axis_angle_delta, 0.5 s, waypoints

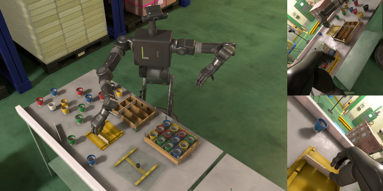R 709 -247 913, -1 -17 -98, 83 -56 9, 13, tips 15 33 124, 23 61 125, 6 61 125, -10 40 66, -21 39 60. L 353 400 1117, 0 0 -100, -50 87 0, 96, tips 15 12 123, 21 -106 124, 4 -106 125, -13 -107 122, -28 -104 102. Base. Camera 1808 300 2265, -73 -16 -66, -18 98 -4

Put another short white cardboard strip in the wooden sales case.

right position: 0.0 0.2 -2.7; rotation: 0.09 -0.16 -0.98 0.6; gripper: 0.1; thumb: 0.0 0.6 0.0; index: 0.1 -0.7 0.0; middle: 0.0 -0.6 0.0; ring: 0.0 0.0 0.0; little: 0.0 0.0 0.0
left position: 0.0 0.1 0.0; rotation: -0.04 0.86 0.51 0.2
